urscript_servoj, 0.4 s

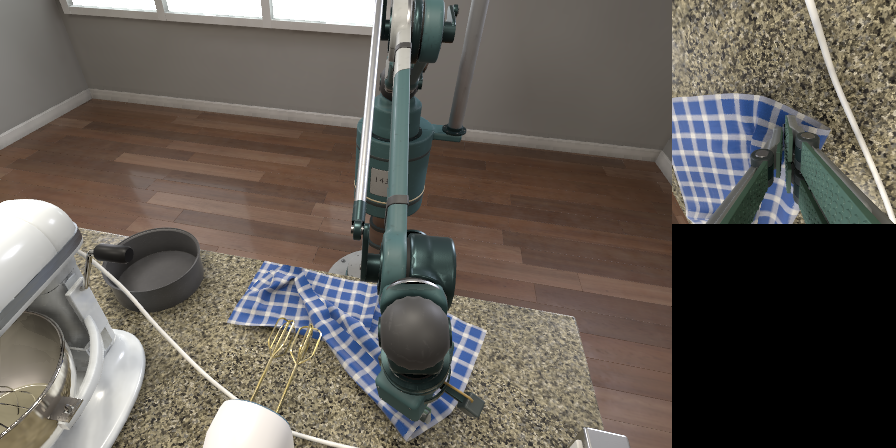R joints -7 60 109 8 103 122, 1081 175 29, -24 11 -96, 88 -40 -26, 2. Torso joints 169. Camera 1460 120 723, -75 -18 -63, -24 97 0
servoj([-0.1253, 1.0499, 1.8981, 0.1426, 1.7966, 2.1347])
rq_move(252)
set_torso([0.169])

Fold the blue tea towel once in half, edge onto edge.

servoj([-0.1261, 1.0488, 1.8972, 0.1428, 1.7963, 2.1355])
rq_move(255)
